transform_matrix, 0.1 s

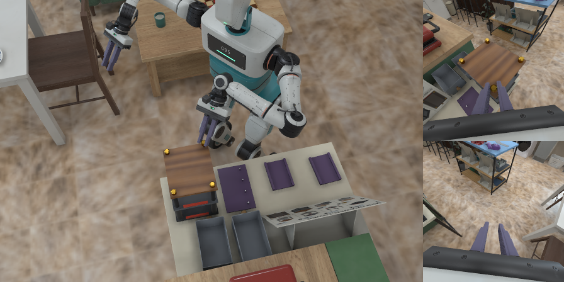R 473 -406 323, 64 -6 -77, -9 -100 0, 28. L 493 163 296, 62 11 -77, 17 -99 0, 20. Base. Camera 1153 812 1819, -38 -35 -85, -64 77 -3
right matrix: 0.764 -0.090 0.639 0.473 -0.068 -0.996 -0.058 -0.406 0.642 0.001 -0.767 0.323; gripper: 0.028
left matrix: 0.763 0.167 0.624 0.493 0.129 -0.986 0.106 0.163 0.633 0.000 -0.774 0.296; gripper: 0.020
base: 0.000 0.000 0.000

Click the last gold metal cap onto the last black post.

left matrix: 0.764 0.166 0.624 0.493 0.128 -0.986 0.105 0.163 0.633 0.000 -0.774 0.292; gripper: 0.000
